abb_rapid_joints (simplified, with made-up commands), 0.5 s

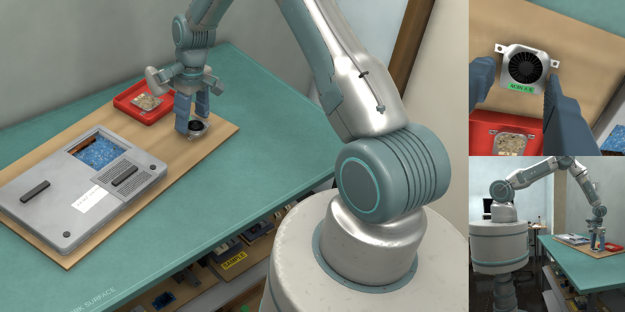R joints 11 57 91 8 35 -30, 612 -88 836, -3 9 -100, -22 97 9, 64. Torso joints 264. Base. Camera -283 661 1818, 51 -53 -67, -66 -75 9
MoveAbsJ [10.6,56.6,91.0,8.4,35.0,-30.3], v10, fine, tool0;
g_MoveTo 63.9;
Set_torso [264.0];
Set_base [0.0,0.0,0.0];

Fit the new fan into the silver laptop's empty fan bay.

MoveAbsJ [10.8,57.5,90.3,8.4,34.9,-30.6], v20, fine, tool0;
g_MoveTo 51.9;
Set_base [0.0,-0.1,0.0];
